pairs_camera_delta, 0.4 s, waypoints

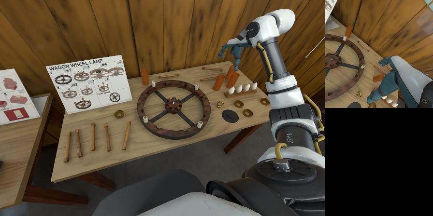R 315 -224 638, 0 62 78, -34 -74 58, 96, tips 15 -12 123, 24 105 124, 6 106 125, -10 40 66, -21 39 60. Base. Camera 1503, 0 -62 -78

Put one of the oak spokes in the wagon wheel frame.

position x=+3 y=+0 z=+1 rotation rx=+0.0 ry=-0.1 rz=+0.0 thumb thumb_x=+0 thumb_y=+0 thumb_z=+0 index index_x=-1 index_y=+0 index_z=+0 middle middle_x=+0 middle_y=+0 middle_z=+0 ring ring_x=+0 ring_y=+0 ring_z=+0 little little_x=+0 little_y=+0 little_z=+0 | base forward=+6 left=-43 turn_left=+2.5
